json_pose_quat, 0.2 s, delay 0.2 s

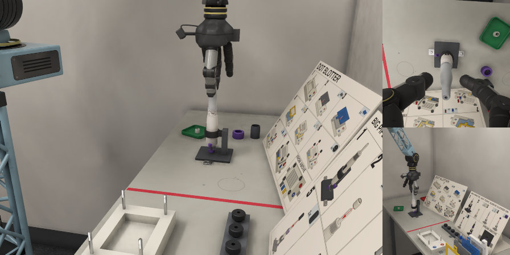R 364 -480 1030, 0 0 -100, 96 28 0, 44, tips 0 -34 175, 30 125 157, 0 33 178, -30 124 157. Base. Camera -500 -879 1250, 83 45 -34, 48 -88 0
{"arm": {"position": [0.364, -0.480, 1.030], "rotation": [0.002, -0.602, -0.799, -0.001], "gripper": 0.044, "thumb": [0.000, -0.034, 0.175], "index": [0.030, 0.125, 0.157], "middle": [0.000, 0.033, 0.178], "ring": [-0.030, 0.124, 0.157]}, "base": [0.000, 0.000, 0.000]}

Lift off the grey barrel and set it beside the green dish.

{"arm": {"position": [0.364, -0.480, 1.017], "rotation": [0.001, -0.602, -0.799, -0.001], "gripper": 0.030, "thumb": [0.000, -0.027, 0.175], "index": [0.030, 0.124, 0.157], "middle": [0.000, 0.024, 0.178]}}
